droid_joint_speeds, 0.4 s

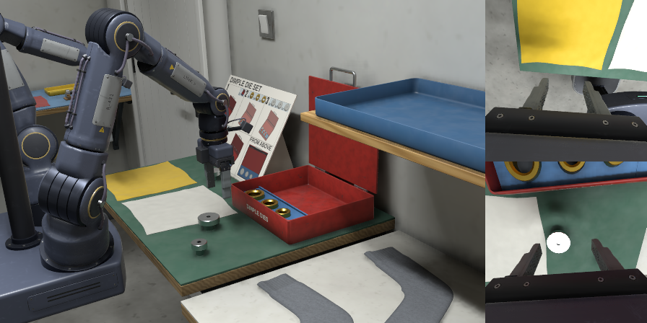R joints -41 31 -29 105 -6 52 19, 428 -115 960, 0 0 -100, 0 -100 0, 80. L joints -8 -11 -22 121 -26 66 -4, 282 342 1021, -1 -1 -100, 0 -100 1, 55. Torso joints 513. Base. Camera -162 -1421 1514, 43 84 -32, 88 -47 -6

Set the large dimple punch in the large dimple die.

[-0.15, 0.05, -0.04, 0.20, 0.06, -0.21, 0.09, 0.27, 0.00, 0.00, 0.00, 0.01, 0.00, -0.01, 0.00, 0.50, 0.002, 0.000, 0.000, 0.000]
